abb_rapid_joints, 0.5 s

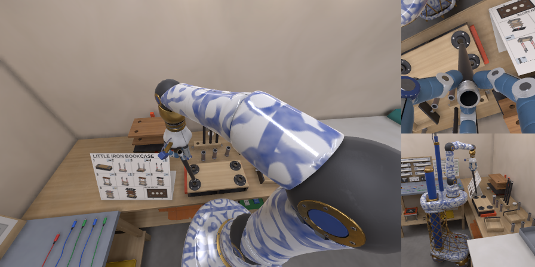R joints -32 -6 3 110 0 76 -1, 325 187 1188, 0 0 -100, 82 58 0, 14, tips 0 -15 145, 12 8 144, -14 8 145. Torso joints 583. Base. Head -6 46. Camera 20 143 1609, 70 -7 -72, -10 -100 0
MoveAbsJ [-31.7,-6.0,3.2,109.9,0.5,76.0,-0.6], vmax, fine, tool0;
g_MoveTo 14.3;
Set_thumb [0.0,-15.2,144.7];
Set_index [11.6,7.6,144.3];
Set_middle [-14.1,8.2,145.1];
Set_torso [582.7];
Set_base [0.0,0.0,0.0];
Set_head [-5.7,45.7];

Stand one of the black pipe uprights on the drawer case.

MoveAbsJ [-31.7,-6.0,3.2,110.5,0.4,75.5,-0.4], vmax, fine, tool0;
g_MoveTo 26.7;
Set_thumb [-1.0,14.8,123.9];
Set_index [-19.7,-14.5,115.8];
Set_middle [21.9,-12.1,113.0];
Set_base [0.2,0.1,0.0];
